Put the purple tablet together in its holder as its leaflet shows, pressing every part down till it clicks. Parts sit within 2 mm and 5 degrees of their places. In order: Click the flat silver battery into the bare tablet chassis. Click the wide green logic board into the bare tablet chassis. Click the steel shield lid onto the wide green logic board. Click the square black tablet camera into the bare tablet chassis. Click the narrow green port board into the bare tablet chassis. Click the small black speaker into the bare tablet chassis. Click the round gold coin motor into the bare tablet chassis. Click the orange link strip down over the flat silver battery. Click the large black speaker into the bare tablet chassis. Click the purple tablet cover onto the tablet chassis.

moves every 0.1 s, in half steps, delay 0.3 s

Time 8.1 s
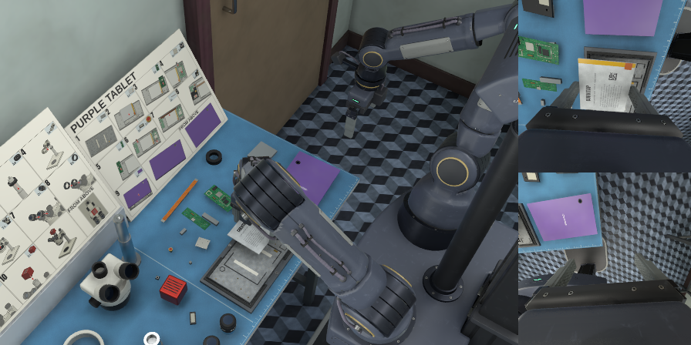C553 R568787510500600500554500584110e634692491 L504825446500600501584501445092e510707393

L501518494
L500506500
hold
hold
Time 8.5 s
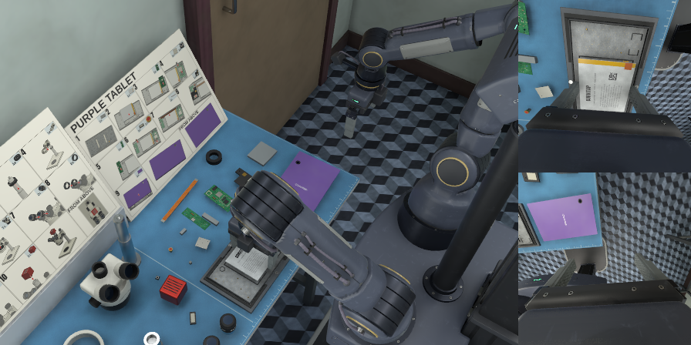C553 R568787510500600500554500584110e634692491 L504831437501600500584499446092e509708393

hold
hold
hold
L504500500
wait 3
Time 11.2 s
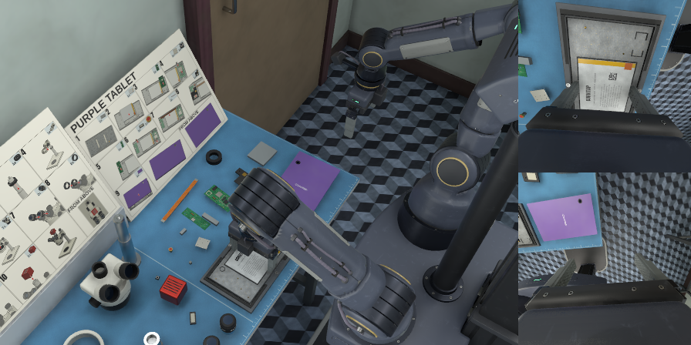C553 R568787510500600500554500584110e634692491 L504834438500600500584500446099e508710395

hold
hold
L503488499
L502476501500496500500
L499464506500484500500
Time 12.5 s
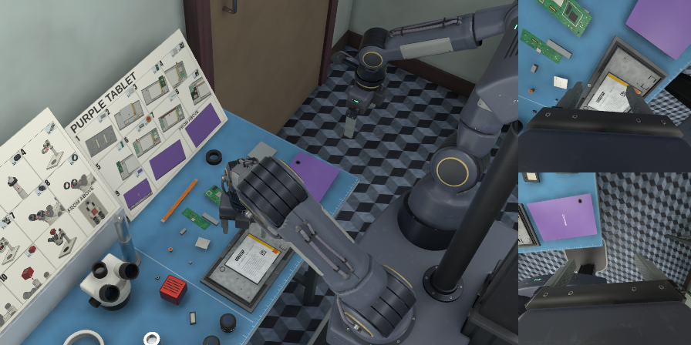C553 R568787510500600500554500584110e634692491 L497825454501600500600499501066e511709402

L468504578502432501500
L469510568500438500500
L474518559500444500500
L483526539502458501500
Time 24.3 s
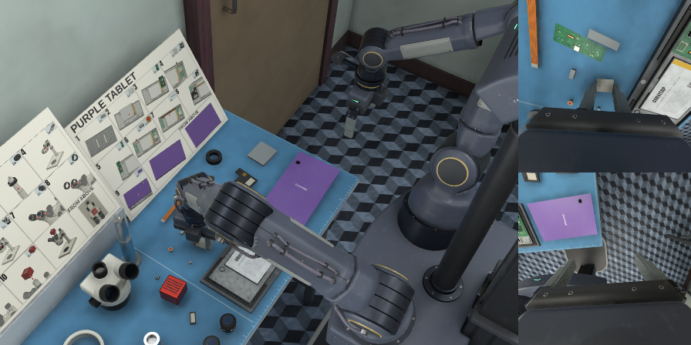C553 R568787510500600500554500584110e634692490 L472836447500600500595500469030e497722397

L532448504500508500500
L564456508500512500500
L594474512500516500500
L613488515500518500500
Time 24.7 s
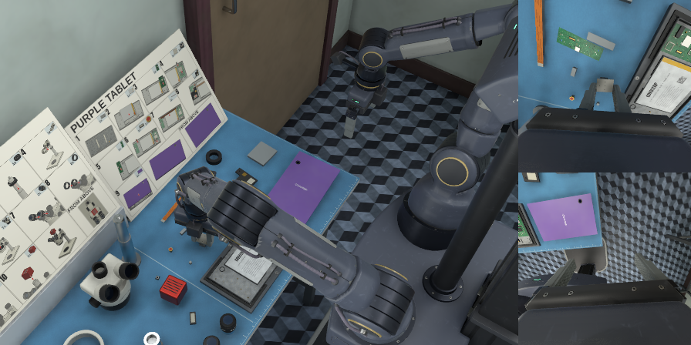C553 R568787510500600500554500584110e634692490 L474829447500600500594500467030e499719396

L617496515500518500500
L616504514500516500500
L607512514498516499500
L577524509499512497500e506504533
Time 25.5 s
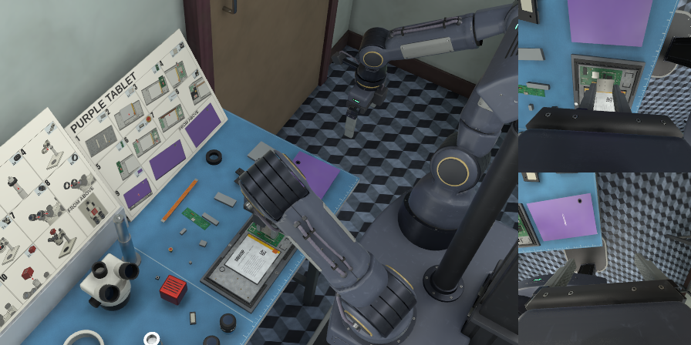C553 R568787510500600500554500584110e634692491 L513829453500600500585500447030e511709404

hold
hold
L501500498
hold
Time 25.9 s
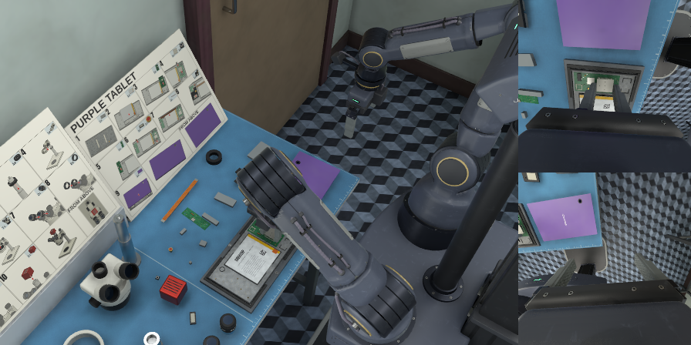C553 R568787510500600500554500584110e634692491 L514832453500600500584500446030e511710406

L501502498
L501506498
L501506498
L501504498
L501502498
L501502498500502500514
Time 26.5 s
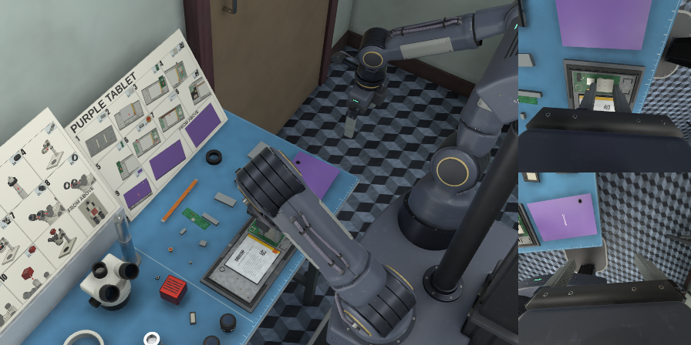C553 R568787510500600500554500584110e634692491 L514833453500600500584500446030e510711406

L501500498500502500504
hold
hold
hold
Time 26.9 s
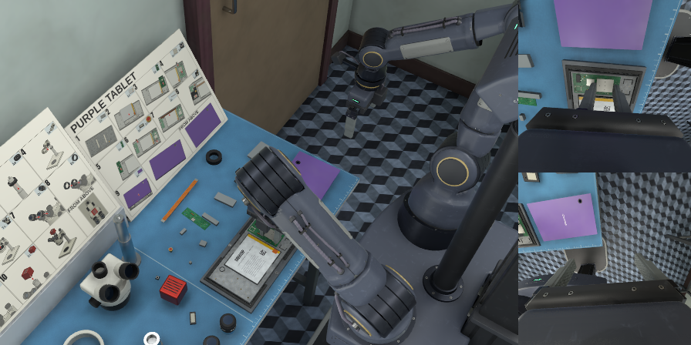C553 R568787510500600500554500584110e634692491 L514833453500600500584500446030e510711407

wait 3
L501494498
L503492499
L505494503
L507496508
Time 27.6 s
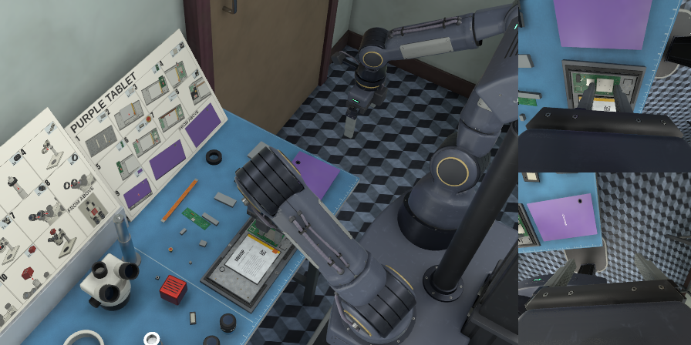C553 R568787510500600500554500584110e634692491 L514833453500600500584500446034e510711407

hold
L503498502
hold
L501498498500500500478
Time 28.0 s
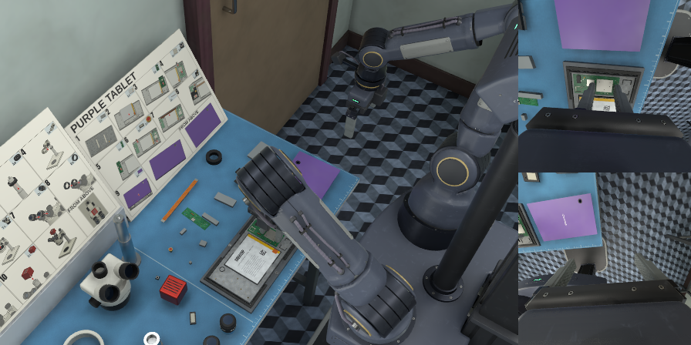C553 R568787510500600500554500584110e634692491 L515832454500600500584500446034e511711407

hold
hold
hold
hold
hold
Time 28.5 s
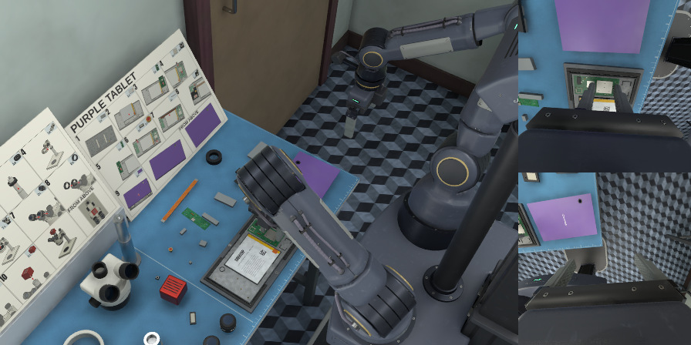C553 R568787510500600500554500584110e634692491 L515832454500600500584500446031e511711407

L501502498
L501504498
L503506499
L503506499
L501506498
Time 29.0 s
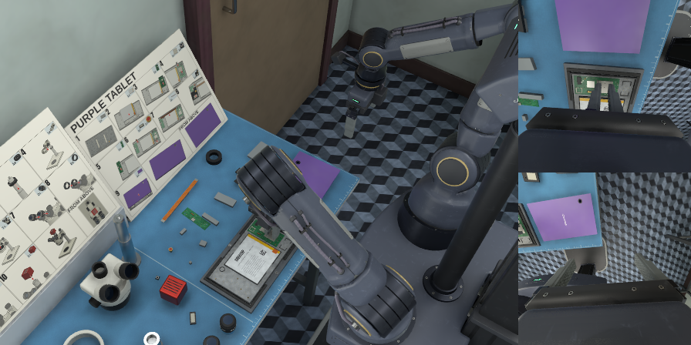C553 R568787510500600500554500584110e634692491 L515833454500600500584500446012e510711407

L501506498
L501508498
hold
hold
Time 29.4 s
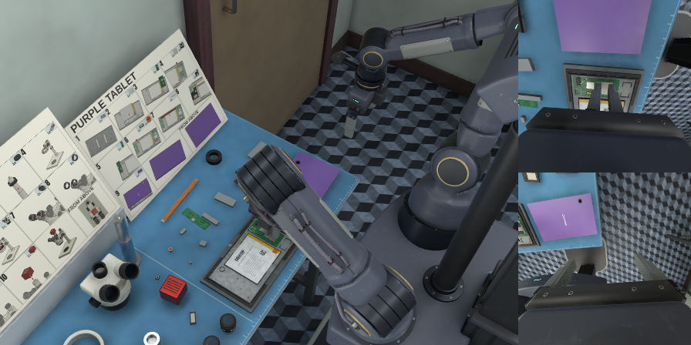C553 R568787510500600500554500584110e634692491 L515833454500600500584500446012e510711408

L501494498
L499478497499498502500
L497452496498496503500
L490434494495496504504
L459436479493494505500
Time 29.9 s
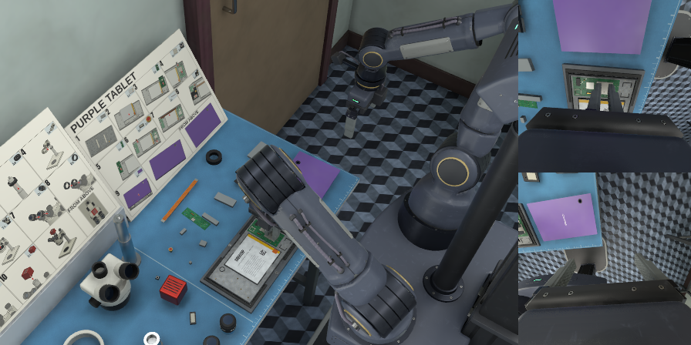C553 R568788510500600500554500584110e634692491 L515833454500600500584500446012e511711407

L425446467490492506500
L401468456488492505500
L392488451487492507500
L389498449487492507500
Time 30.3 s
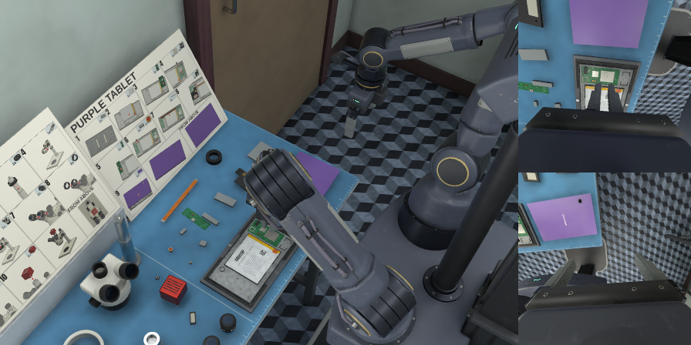C553 R568787510500600500554500584110e634692491 L509820451497600496586501449012e514705398

L389500449487492507500
L389500449487492507500
L387500448487490507500
L389500449487490507500
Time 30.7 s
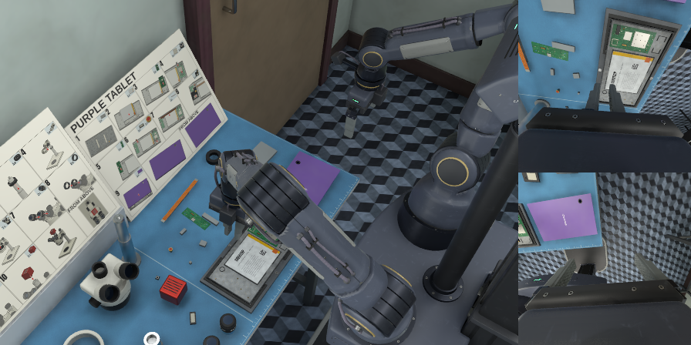C553 R568787510500600500554500584110e634692491 L486818442494599486589499455016e509708394

L390506450487492507500
L404530458489492508500
L421554465489492508500
L454564479490494506500
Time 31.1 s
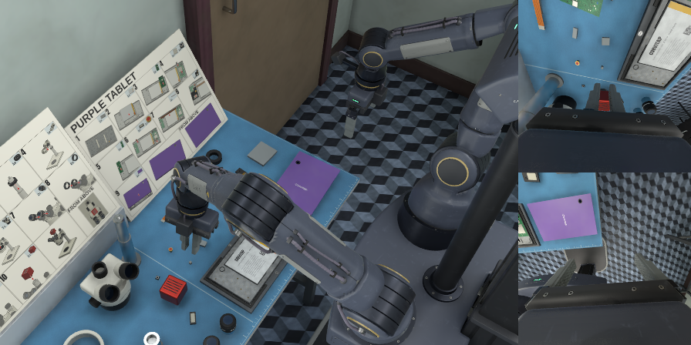C553 R568787510500600500554500584110e634692490 L461818431491597476592499461016e502715395

L484558491494496503500
L500540500
L503520499
hold
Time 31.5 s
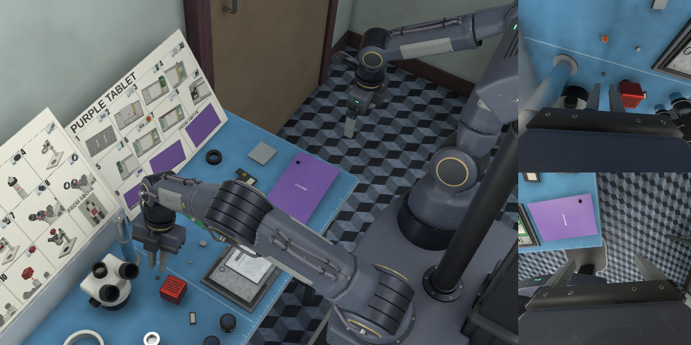C553 R568787510500600500554500584110e634692490 L447829425489594468594499466016e496725400

L502502501
hold
hold
hold
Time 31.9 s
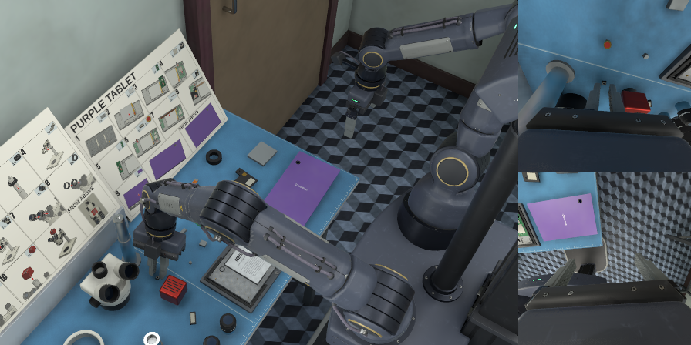C553 R568787510500600500554500584110e634692490 L447833425489594468594500466016e495727401

L499496497499500502500
L498498495
L498502495
L500506496
L500508496
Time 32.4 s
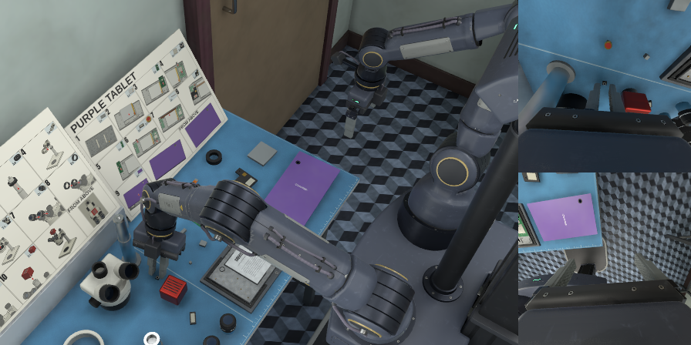C553 R568787510500600500554500584110e634692490 L447833425488594468594500466016e495726401

L500510496
L500510496
L500508496
L501504498
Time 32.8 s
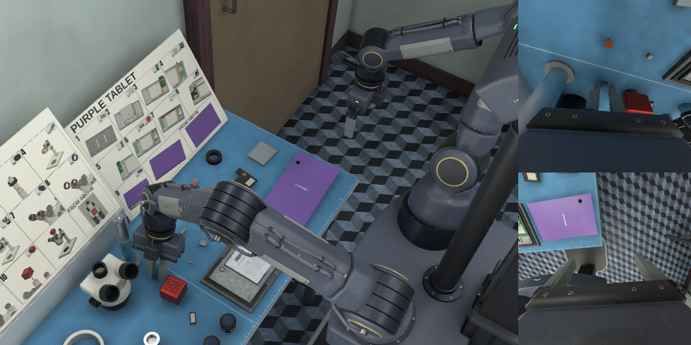C553 R568787510500600500554500584110e634692490 L447835424488594468594500466016e494727401

hold
hold
L501498498500500500492
hold
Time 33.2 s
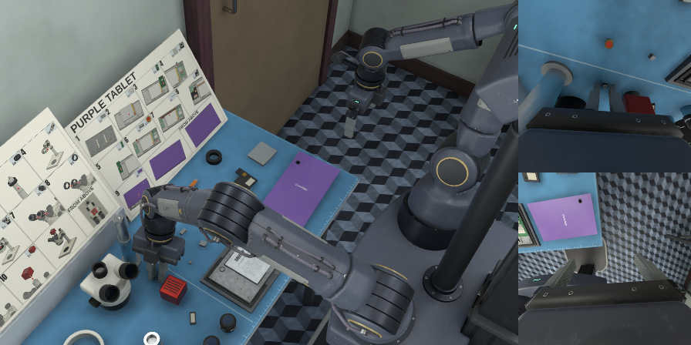C553 R568787510500600500554500584110e634692490 L447836424488594468594500466016e494728401

hold
hold
hold
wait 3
L503486499
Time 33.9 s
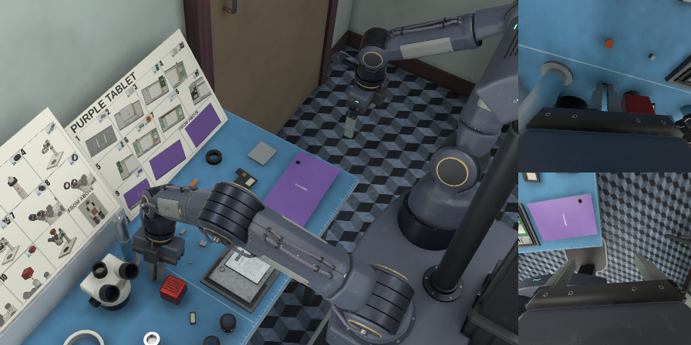C553 R568787510500600500554500584110e634692490 L446836424488594467594500466008e494728401

L503470499
L502448501
L502430501500498500500
L511426504500486500500
L527438513500470500500
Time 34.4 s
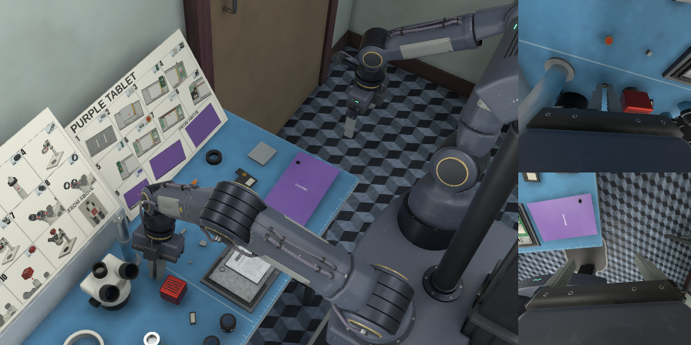C553 R568787510500600500554500584110e634692490 L447831424488594467594500466008e496725400

L560462536500456500500e517484514
L592482554500444500500
L610496562500440500500
L612500565500438500500
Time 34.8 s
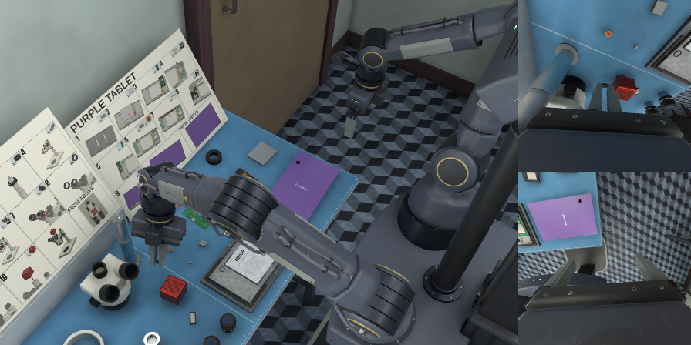C553 R568787510500600500554500584110e634692490 L453818427494594466599501485008e500719400

L611500564501438498500
L612500563501438498500
L612500563501438498500
L607502562501438498500
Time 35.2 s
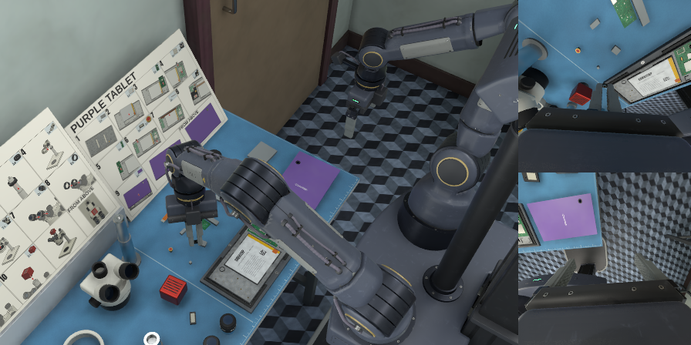C553 R568787510500600500554500584110e634692490 L476818441509594467596501530008e505716407

L597520556501438498500
L577540543500444500500
L546554524500456500500
L516554509501470498500
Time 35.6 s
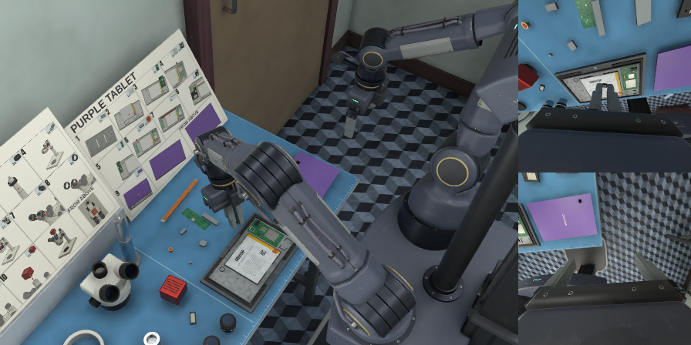C553 R568787510500600500554500584110e634692490 L498819454523594475573500569008e510714414

L500540500503484499500
L499524497
hold
L501500498500500500500
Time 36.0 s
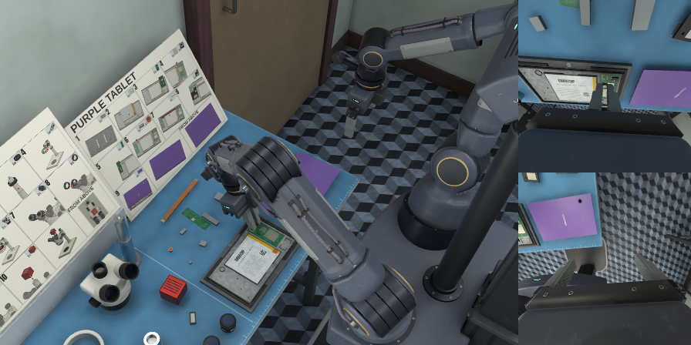C553 R568787510500600500554500584110e634692490 L504830458529594481554500584008e509719418

hold
hold
L501504498
L500506500
